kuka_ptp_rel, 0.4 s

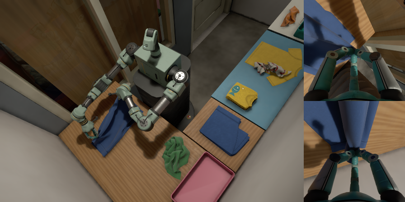R joints 66 16 -42 52 98 -102 -10, 687 -122 900, 17 44 -88, 40 79 47, 0, tips 0 -7 147, 6 6 147, -7 5 144. L joints 77 3 -85 118 -135 81 -5, 318 -192 956, -2 -56 -83, -10 -83 55, 2, tips 0 7 146, 10 -3 144, -7 -6 147. Torso joints 364. Base. Camera 567 634 2204, -25 -41 -88, -65 74 -16

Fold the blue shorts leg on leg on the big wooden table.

R: PTP_REL {A1 -2.13, A2 1.05, A3 1.36, A4 -1.66, A5 -0.76, A6 2.74, A7 -4.62}
R: GRIP(34.5)
L: PTP_REL {A1 -4.50, A2 -2.36, A3 -2.72, A4 -4.49, A5 -3.92, A6 -3.89, A7 -0.28}
L: GRIP(29.0)
